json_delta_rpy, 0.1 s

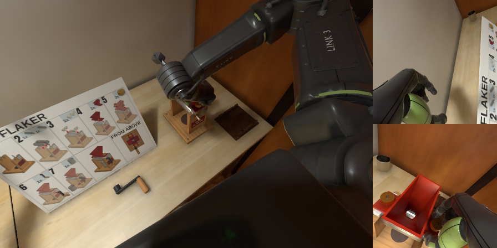R 404 -245 989, 18 1 -98, 14 -99 1, 16, tips 17 27 124, 16 73 126, 7 44 74, -10 40 66, -22 39 59. L 580 282 1129, 1 1 -100, -74 68 0, 25, tips 15 -19 125, 15 -74 125, 7 -43 74, -10 -41 66, -21 -39 60. Base. Head -29 56. Camera 88 -33 1420, 48 -27 -83, -49 -87 0

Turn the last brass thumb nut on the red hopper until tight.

{"right": {"position": {"x": -9.4, "y": -1.8, "z": 0.2}, "index": {"index_x": -0.4, "index_y": -1.1, "index_z": -0.3}}, "left": {"position": {"x": -0.6, "y": -0.9, "z": 0.6}, "grip": 0.25}}
